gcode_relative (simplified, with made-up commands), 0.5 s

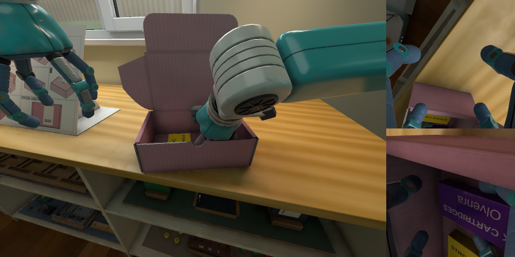R 469 -44 36, 67 6 -74, -58 66 -48, 77, tips 0 -45 123, 45 0 123, 0 45 123, -45 0 123. L 389 209 137, 11 2 -99, 35 93 6, 80, tips 0 47 123, 47 0 123, 0 -47 123, -46 0 123. Base. Head 0 31. Camera 168 0 224, 86 0 -52, 0 -100 0

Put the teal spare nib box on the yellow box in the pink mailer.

T1 G91 G1 X-1.2 Y0.1 Z65.5 A0.0 B0.0 C0.0 S77.7
